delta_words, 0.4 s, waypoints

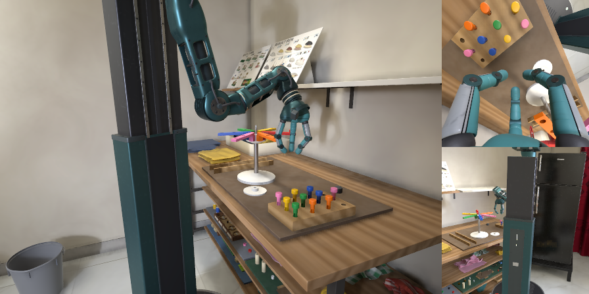R 231 197 833, -7 100 -1, -69 -4 72, 32, tips 0 -24 152, 21 12 152, -21 12 153. Base. Camera 401, -1 21 98, 100 3 0

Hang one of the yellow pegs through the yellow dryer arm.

R left 5 down 86 near 66 tipaway 1 ccw 5 tipright 4 open 1t500500500i500500500m500500500 B500500500
